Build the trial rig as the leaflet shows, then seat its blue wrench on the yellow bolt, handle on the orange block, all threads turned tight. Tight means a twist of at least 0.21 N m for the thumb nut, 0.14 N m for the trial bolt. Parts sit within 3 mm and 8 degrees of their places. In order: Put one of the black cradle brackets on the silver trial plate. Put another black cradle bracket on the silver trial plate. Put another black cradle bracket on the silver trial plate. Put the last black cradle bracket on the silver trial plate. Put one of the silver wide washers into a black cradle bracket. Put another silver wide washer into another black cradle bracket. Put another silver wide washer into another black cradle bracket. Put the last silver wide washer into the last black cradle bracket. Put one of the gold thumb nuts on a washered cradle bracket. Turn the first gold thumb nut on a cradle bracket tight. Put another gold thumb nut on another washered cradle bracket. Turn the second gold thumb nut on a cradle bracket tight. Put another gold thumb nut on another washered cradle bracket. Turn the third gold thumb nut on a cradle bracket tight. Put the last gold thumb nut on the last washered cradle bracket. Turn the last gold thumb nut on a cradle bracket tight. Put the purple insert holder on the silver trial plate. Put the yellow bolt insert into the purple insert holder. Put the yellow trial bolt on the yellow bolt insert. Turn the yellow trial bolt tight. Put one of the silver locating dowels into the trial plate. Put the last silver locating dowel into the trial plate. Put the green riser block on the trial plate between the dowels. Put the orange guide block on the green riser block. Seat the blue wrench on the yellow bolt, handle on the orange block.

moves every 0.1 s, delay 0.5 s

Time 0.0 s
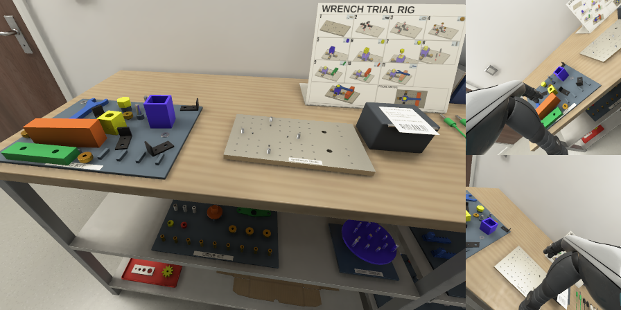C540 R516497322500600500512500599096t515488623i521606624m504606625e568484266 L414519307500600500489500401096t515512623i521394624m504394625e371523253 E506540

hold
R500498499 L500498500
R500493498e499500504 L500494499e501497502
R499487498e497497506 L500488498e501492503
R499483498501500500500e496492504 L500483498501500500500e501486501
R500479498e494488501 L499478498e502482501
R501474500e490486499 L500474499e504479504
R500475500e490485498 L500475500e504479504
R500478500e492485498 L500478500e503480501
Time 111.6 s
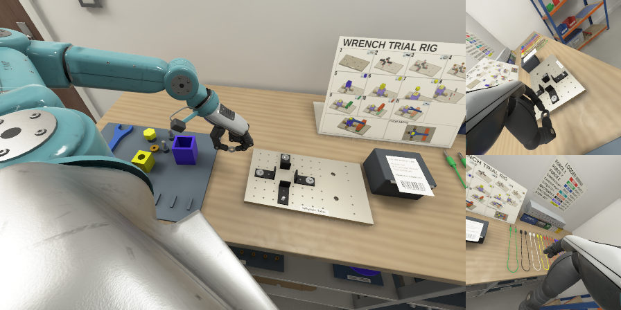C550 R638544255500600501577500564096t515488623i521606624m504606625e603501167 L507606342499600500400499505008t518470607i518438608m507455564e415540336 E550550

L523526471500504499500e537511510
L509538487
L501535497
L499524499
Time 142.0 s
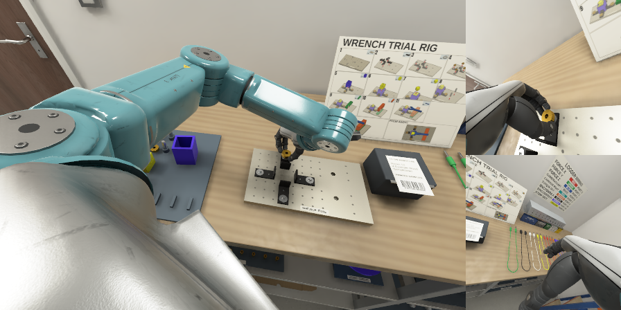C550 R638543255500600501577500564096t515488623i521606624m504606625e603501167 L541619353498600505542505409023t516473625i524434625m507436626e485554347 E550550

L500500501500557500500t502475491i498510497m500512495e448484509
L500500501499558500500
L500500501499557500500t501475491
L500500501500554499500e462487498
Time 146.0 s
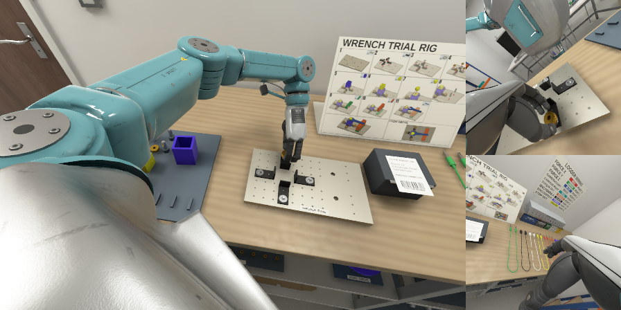C550 R638544255500600501577500564096t515488623i521606624m504606625e603501167 L541617353501600496475504597030t515477624i524432624m506431625e479549349 E550550

L500500500500466499500
L500500500500472499500
L500500500500477499500
L500500499500480500500
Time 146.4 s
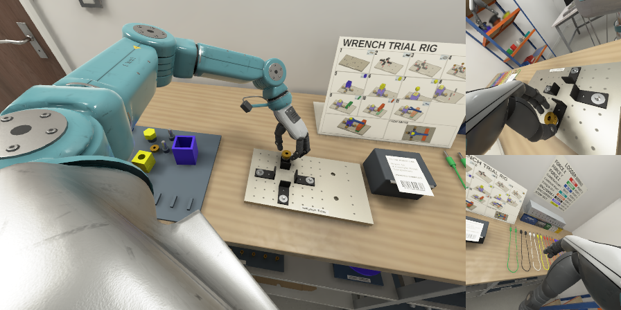C550 R638544255500600501577500564096t515488623i521606624m504606625e603501167 L541617353503600498416504554032t515477624i524430625m506430625e457545352 E550550

L500500499500482500500e495498499
L500500500500482500500
L499500500500480500500
L500500500500477500500
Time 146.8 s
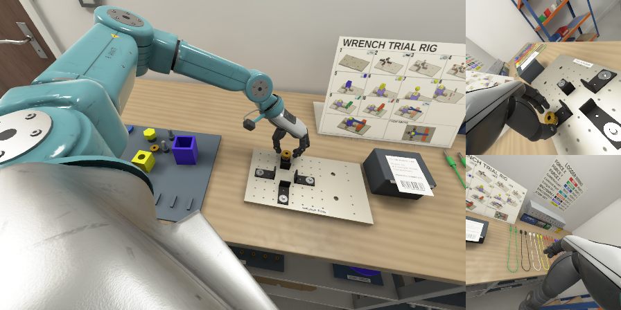C550 R638544255500600501577500564096t515488623i521606624m504606625e603501167 L541617353505600500401505514032t515477625i524430625m506429626e451540351 E550550

L501500501500473500500
L501500501500467500500
L501499500501462499500e514510502
L501499500501455499500
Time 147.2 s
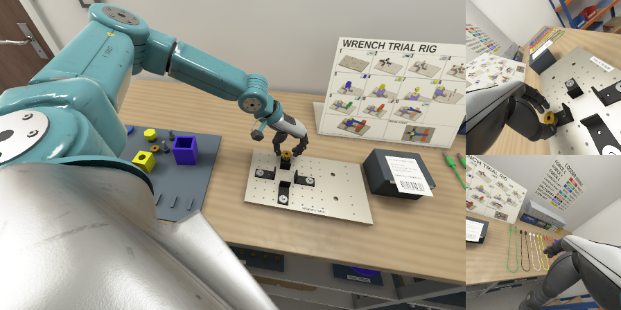C550 R638544255500600501577500564096t515488623i521606624m504606625e603501167 L541617353504600501401504486032t515477625i524430625m506429626e449540351 E550550

L501500500500449500500
L501500500500446500500e548510500
L500501500500446501500
L500503499500446501500e554509492
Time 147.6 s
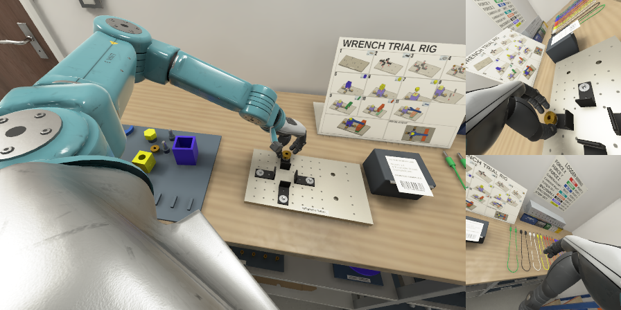C550 R638544255500600501577500564096t515488623i521606624m504606625e603501167 L541617353503600502418504443032t515477625i524430625m506429626e451545351 E550550

L500505499500447501500
L501506499501456501500
L500507498500468502500e527510490
L500504499500483501500
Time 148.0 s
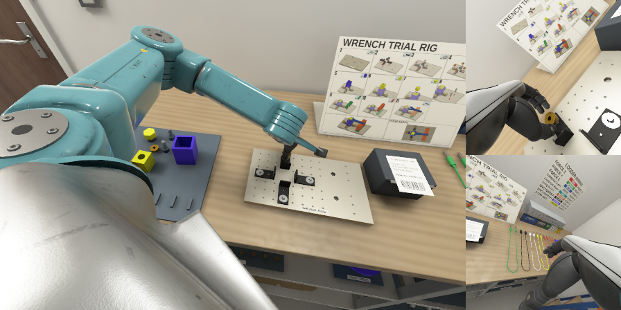C550 R638543255500600501577500564096t515488623i521606624m504606625e603501167 L541616353502600504480504402032t515477625i524430625m506429626e469549351 E550550

hold
hold
L500500500500502500500t500496500i500503500m500504500
L500500500500503500500t500494500i500505500m500506500
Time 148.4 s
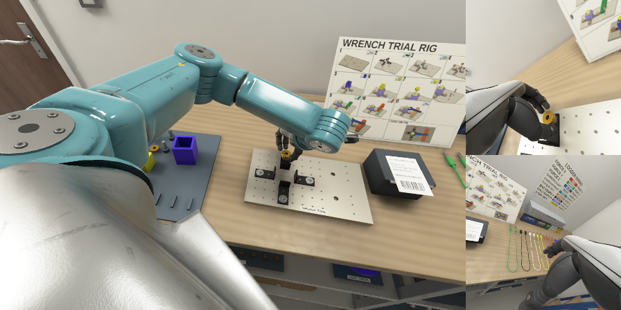C550 R638544255500600501577500564096t515488623i521606624m504606625e603501167 L541619353498600504542505410032t515477625i524430625m506429626e485554347 E550550

L500500501500503500500i500505500m500506500
L500500501500503500500t500495500i500505500m500506500
L500500500500504500500t501495499i499502500m500502499
L500500500500505500500t502485495i499506498m500506497
